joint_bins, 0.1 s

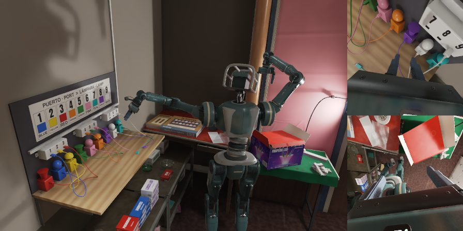R joints 2 144 34 89 -31 112 -152, 303 -285 415, 0 0 -100, 0 -100 0, 110. L joints 92 39 68 83 -77 -76 -19, 113 808 193, -14 58 -80, 97 22 0, 30. Torso joints 493. Base. Camera -1533 513 827, 94 -3 -35, -4 -100 0

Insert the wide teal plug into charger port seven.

128 128 128 128 128 128 128 255 123 128 130 131 122 128 140 69 128 128 128 128
